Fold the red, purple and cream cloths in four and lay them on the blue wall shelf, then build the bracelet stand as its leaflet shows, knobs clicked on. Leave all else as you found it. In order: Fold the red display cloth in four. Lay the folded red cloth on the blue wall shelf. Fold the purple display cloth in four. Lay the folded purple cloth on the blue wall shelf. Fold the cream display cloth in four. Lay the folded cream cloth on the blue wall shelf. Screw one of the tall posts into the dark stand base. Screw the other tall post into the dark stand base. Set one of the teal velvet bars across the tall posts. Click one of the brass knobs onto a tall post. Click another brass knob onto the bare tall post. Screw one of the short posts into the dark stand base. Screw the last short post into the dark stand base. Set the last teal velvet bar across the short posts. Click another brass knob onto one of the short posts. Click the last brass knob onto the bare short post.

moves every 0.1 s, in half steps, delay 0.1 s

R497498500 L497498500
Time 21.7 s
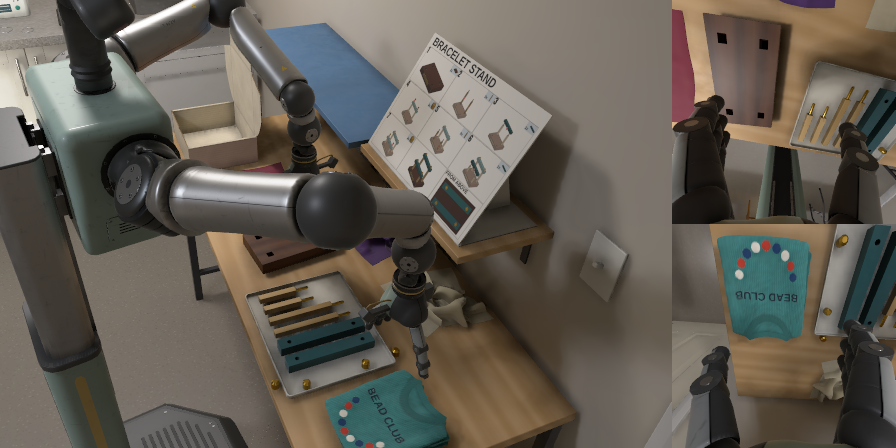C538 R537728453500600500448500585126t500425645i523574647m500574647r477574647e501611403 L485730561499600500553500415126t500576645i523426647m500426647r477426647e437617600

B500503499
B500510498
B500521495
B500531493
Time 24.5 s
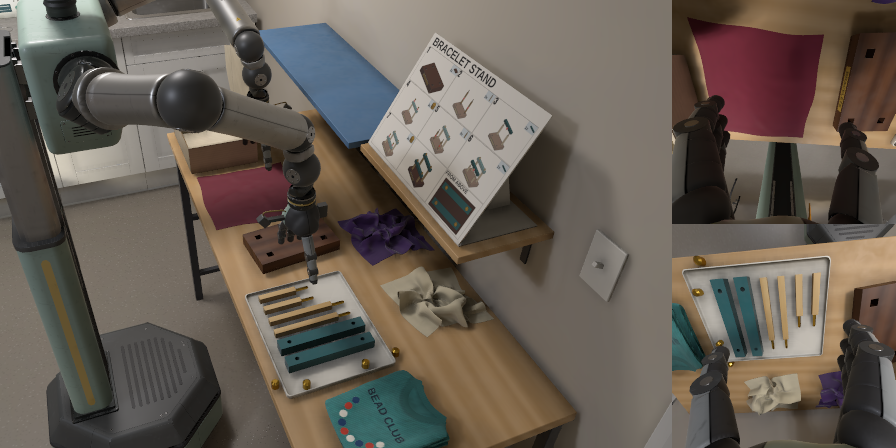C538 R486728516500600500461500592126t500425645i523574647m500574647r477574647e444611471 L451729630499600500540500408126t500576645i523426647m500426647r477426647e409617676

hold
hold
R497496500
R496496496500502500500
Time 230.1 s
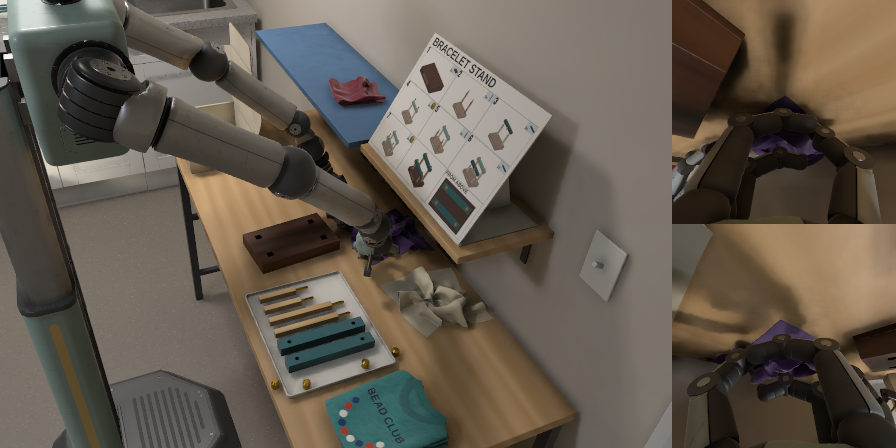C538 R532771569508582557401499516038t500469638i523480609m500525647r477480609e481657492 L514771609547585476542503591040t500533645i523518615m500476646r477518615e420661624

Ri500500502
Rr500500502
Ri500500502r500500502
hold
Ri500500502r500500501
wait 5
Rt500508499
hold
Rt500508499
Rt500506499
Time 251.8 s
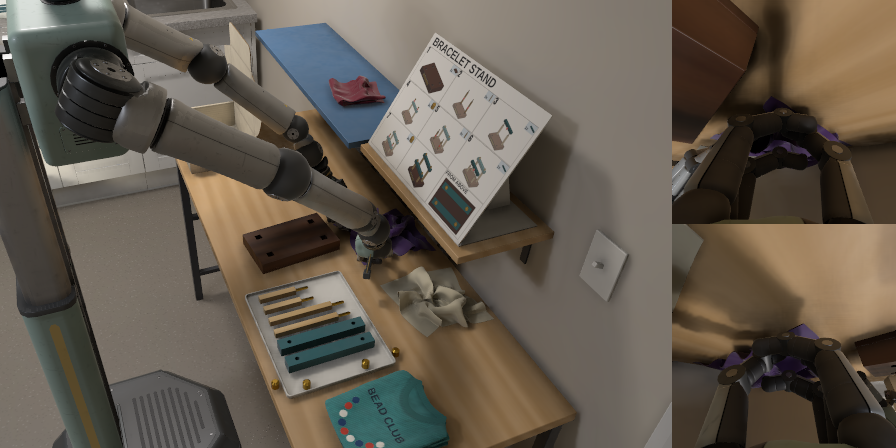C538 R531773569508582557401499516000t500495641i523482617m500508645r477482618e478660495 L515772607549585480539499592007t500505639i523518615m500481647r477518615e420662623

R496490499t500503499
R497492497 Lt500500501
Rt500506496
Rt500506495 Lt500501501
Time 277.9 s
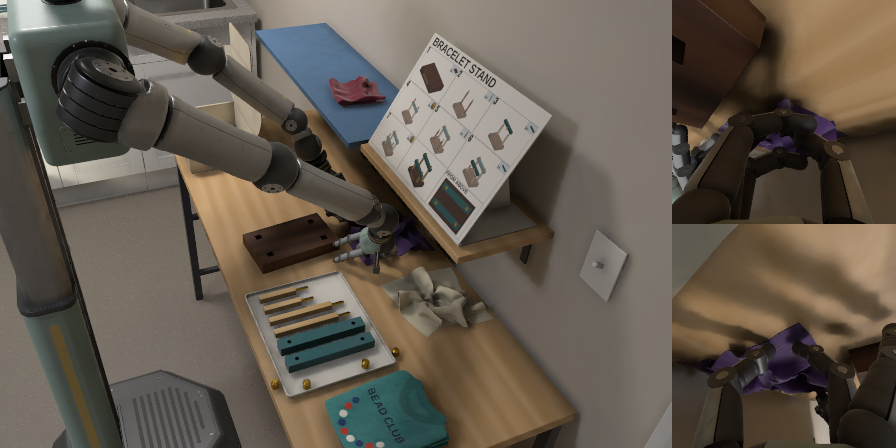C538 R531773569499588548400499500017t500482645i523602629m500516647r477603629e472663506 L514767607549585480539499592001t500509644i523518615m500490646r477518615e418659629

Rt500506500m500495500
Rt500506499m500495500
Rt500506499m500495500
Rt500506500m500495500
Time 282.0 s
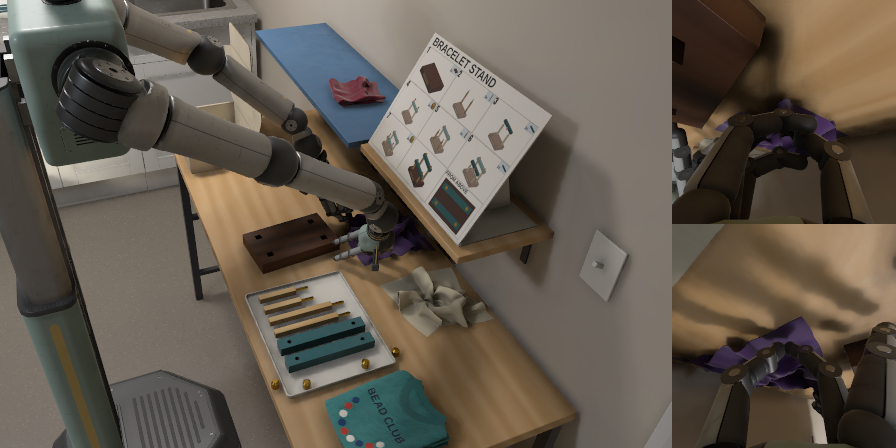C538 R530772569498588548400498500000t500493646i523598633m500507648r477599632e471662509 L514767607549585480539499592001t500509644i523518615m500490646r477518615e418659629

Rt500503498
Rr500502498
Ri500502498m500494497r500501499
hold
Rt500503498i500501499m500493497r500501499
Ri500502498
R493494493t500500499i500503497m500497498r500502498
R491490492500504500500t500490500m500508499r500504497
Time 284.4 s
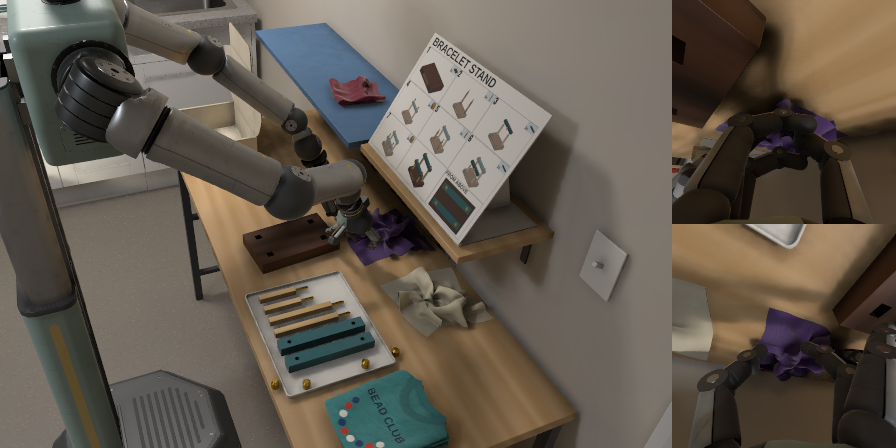C538 R523760567525592530423500564037t500471645i523598633m500527647r477598633e481660481 L514767607549585480539499592001t500509644i523518615m500490646r477518615e418659629

R495504506499532501500
R496506507499532501500i500504496
R496510507499532501500
R495510509499530501500
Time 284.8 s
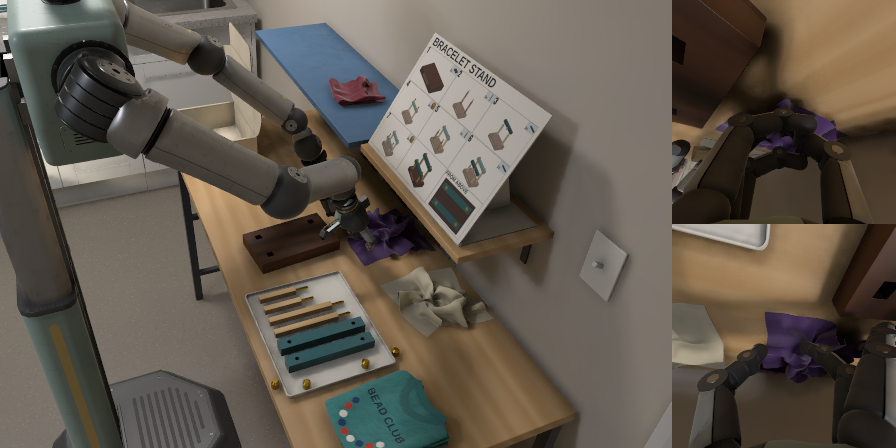C538 R523761568530593522441499581037t500472645i523598633m500527647r477598633e479663485 L514767607549585480539499592001t500509644i523518615m500490646r477518615e418659629

R496510507499528501500
R497508506500522500500i500504496
R497508503500516500500
R499504501500510500500
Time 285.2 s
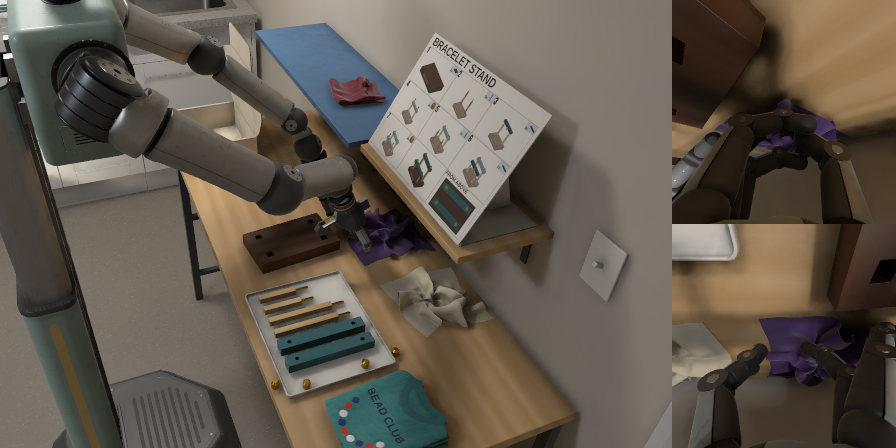C538 R522764570532593516457500590037t500472645i523598633m500527647r477598633e475665491 L514767607549585480539499592001t500509644i523518615m500490646r477518615e418659629

hold
R497500500500502500500i500504496
hold
hold
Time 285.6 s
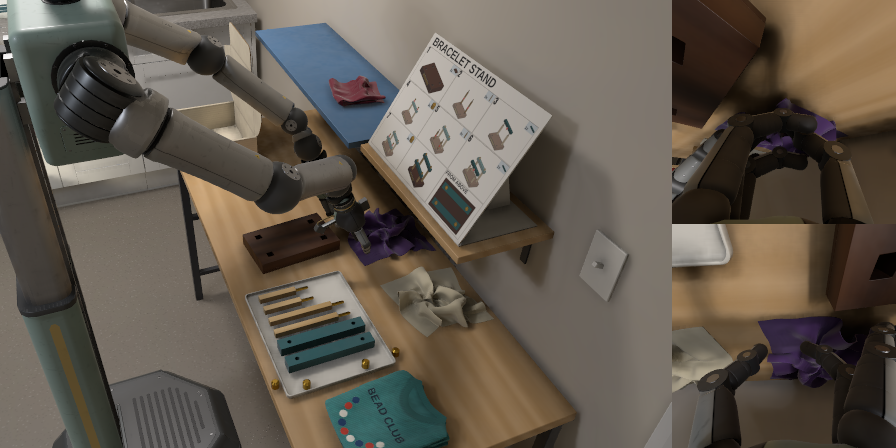C538 R522765570533593514460500592037t500472645i523597634m500527647r477598633e475666493 L514767607549585480539499592001t500509644i523518615m500490646r477518615e418659629

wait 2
Ri500504496
R501498499
R504500498
hold
Ri500504497
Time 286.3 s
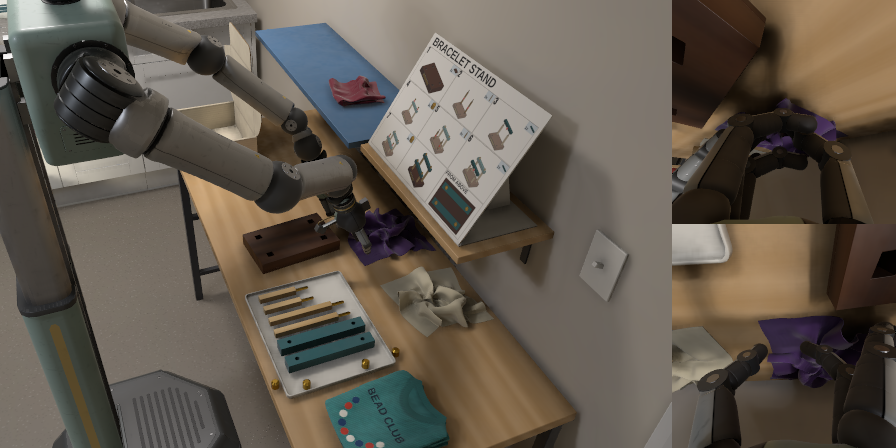C538 R523765570533593514460500592037t500472645i523597634m500527647r477598633e474666494 L514767607549585480539499592001t500509644i523518615m500490646r477518615e418659629

hold
hold
Ri500504496
R497502500
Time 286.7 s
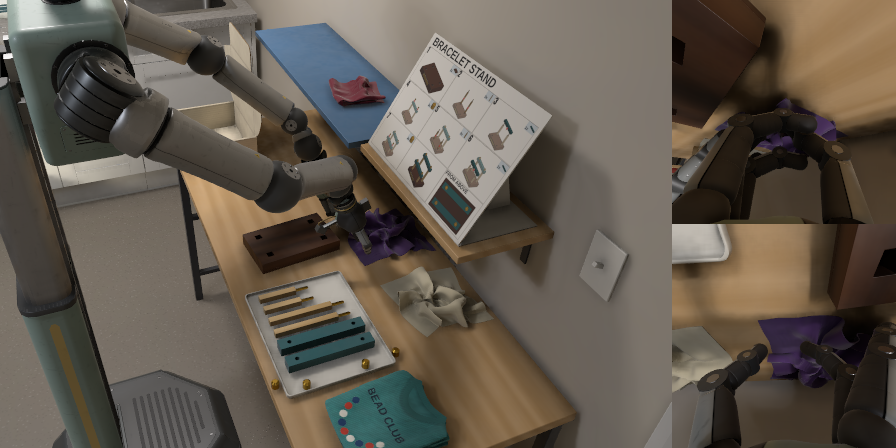C538 R523765570533593514460500592037t500472645i523599632m500527647r477598633e474666494 L514767607549585480539499592001t500509644i523518615m500490646r477518615e418659629

R499504501i500504497
R500508503i500502498
R500510503500498503500i500503497
R499512501
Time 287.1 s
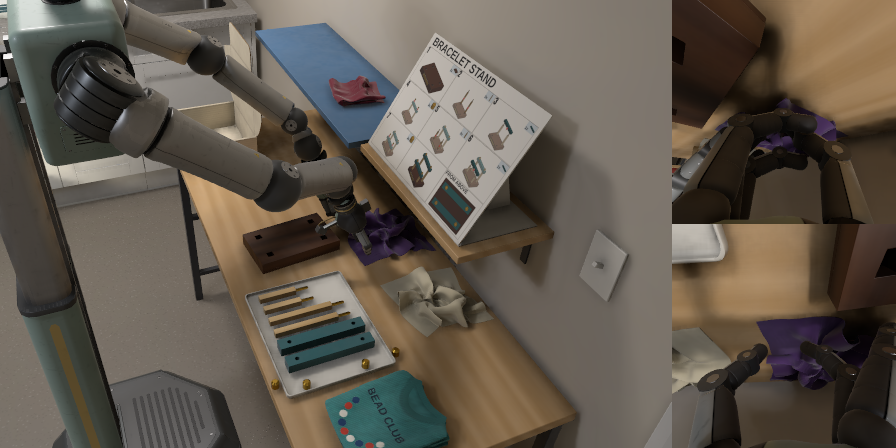C538 R524766571533593514460500592037t500472645i523601631m500527647r477598633e474666495 L514767607549585480539499592001t500509644i523518615m500490646r477518615e418659629

R500514500
R499516499
R499512499
R499508499
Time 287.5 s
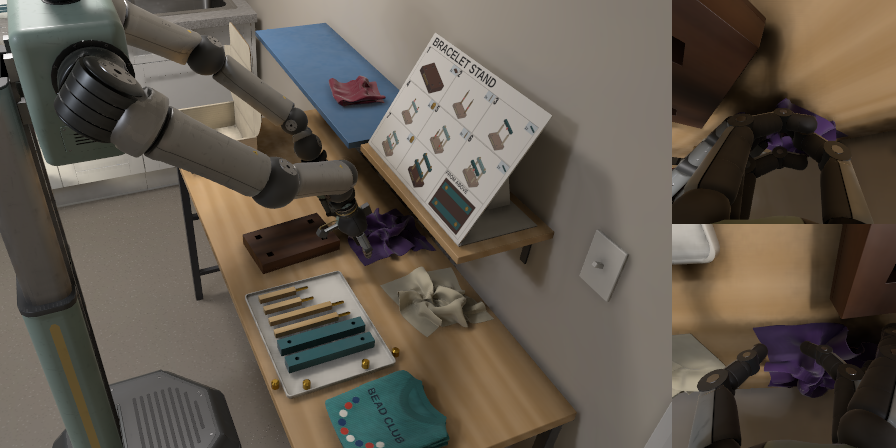C538 R524770571531594515459499591037t500472645i523602629m500527647r477598633e472667498 L514767607549585480539499592001t500509644i523518615m500490646r477518615e418659629

R499506499
hold
hold
hold
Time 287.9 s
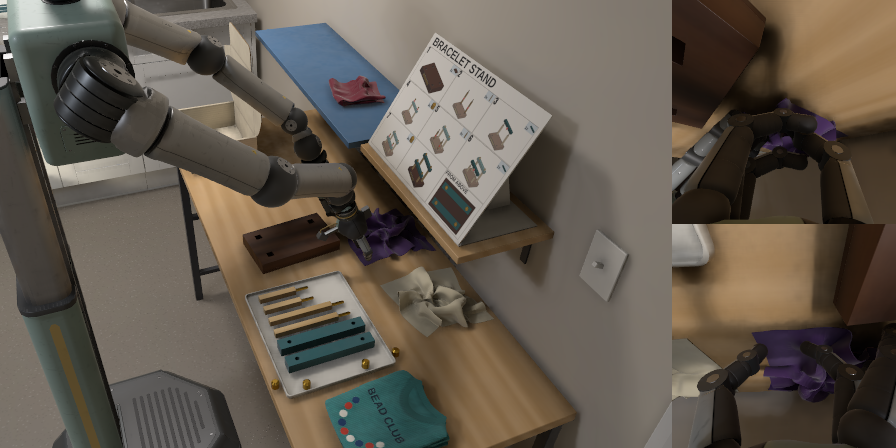C538 R524772571531594515459499591037t500472645i523602629m500527647r477598633e472667499 L514767607549585480539499592001t500509644i523518615m500490646r477518615e418659629

R497498497
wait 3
R499498499
R499500499
hold
R497502497
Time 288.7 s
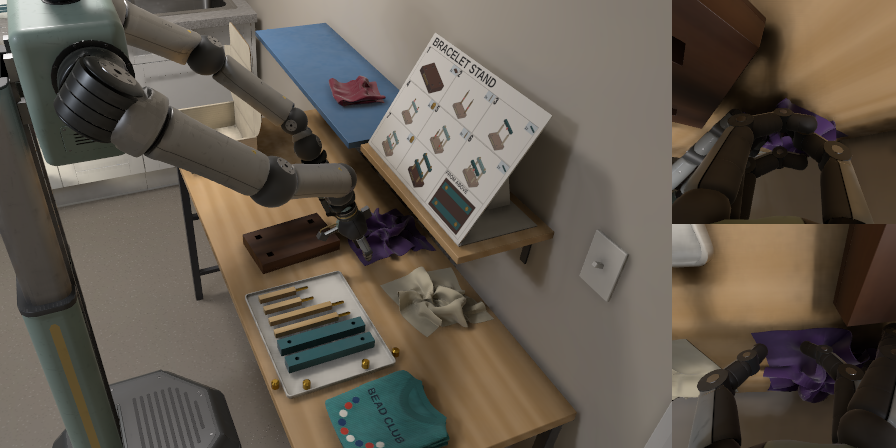C538 R524772571531594515459499591037t500472645i523602629m500527647r477598633e471667500 L514767607549585480539499592001t500509644i523518615m500490646r477518615e418659629

hold
hold
hold
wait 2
R499500499
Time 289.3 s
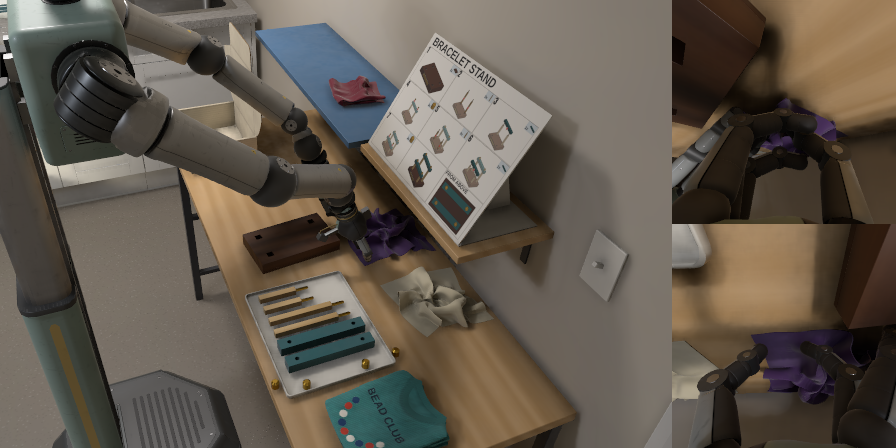C538 R524773571531594515459499591037t500472645i523602629m500527647r477598633e471667500 L514767607549585480539499592001t500509644i523518615m500490646r477518615e418659629

hold
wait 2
R497498497
R497500497
hold
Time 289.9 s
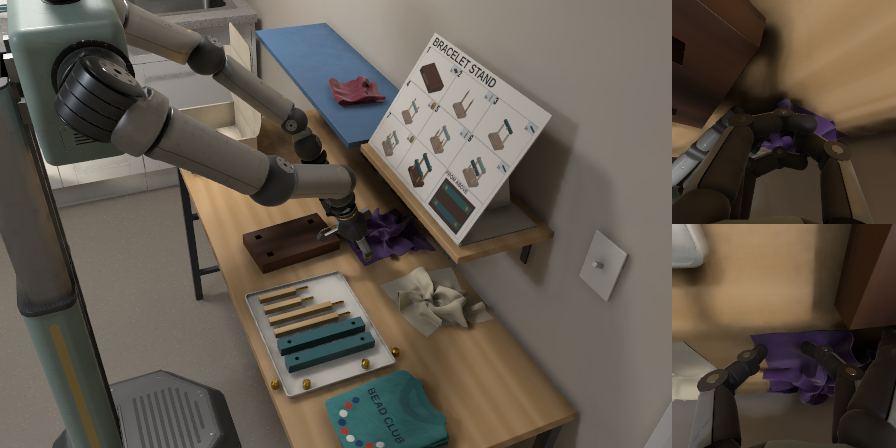C538 R524773571531594515459499591037t500472645i523602629m500527647r477598633e471667500 L514767607549585480539499592001t500509644i523518615m500490646r477518615e418659629

hold
hold
R497500497
hold
R499500499
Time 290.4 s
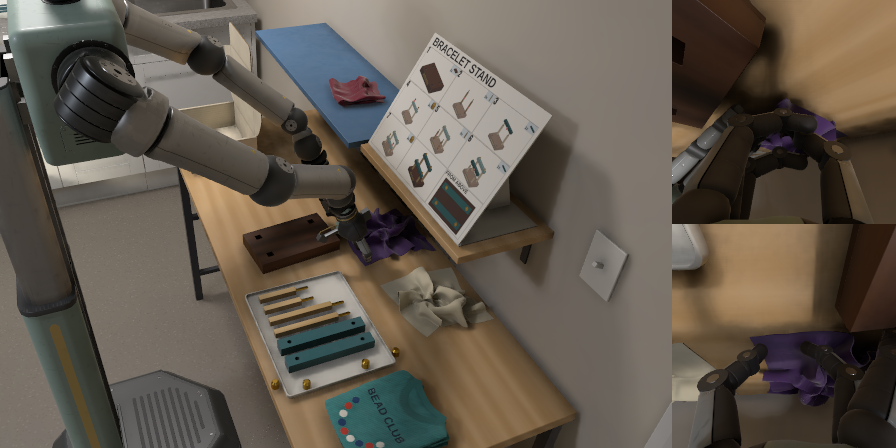C538 R524774571531594515459499591037t500472645i523602629m500527647r477598633e471667501 L514767607549585480539499592001t500509644i523518615m500490646r477518615e418659629

hold
Rm500501500
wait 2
R497500497501500501500t500499500
hold
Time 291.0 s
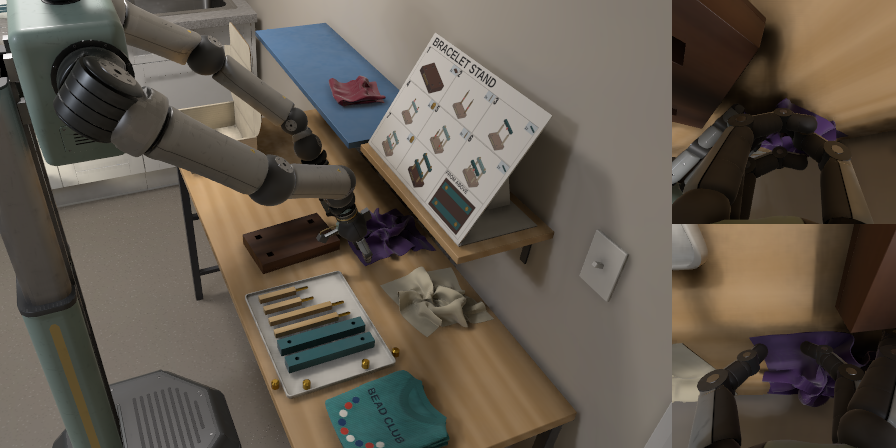C538 R524774571531594515460499591037t500472645i523602629m500527647r477598633e471667501 L514767607549585480539499592001t500509644i523518615m500490646r477518615e418659629

R497502497
hold
hold
Rt500503500m500496500
R497502497t500506500m500493500
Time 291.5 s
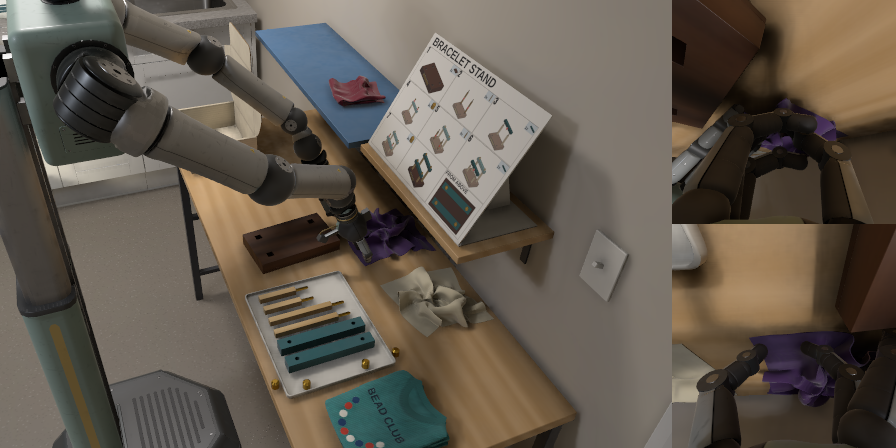C538 R524774571531594515460499591038t500471645i523602629m500527647r477598633e470667501 L514767607549585480539499592001t500509644i523518615m500490646r477518615e418659629

Rt500510500m500490500
Rt500503500m500495499
Rt500510497i500496504m500487495r500502498
Rt500516495i500494505m500479491r500498501
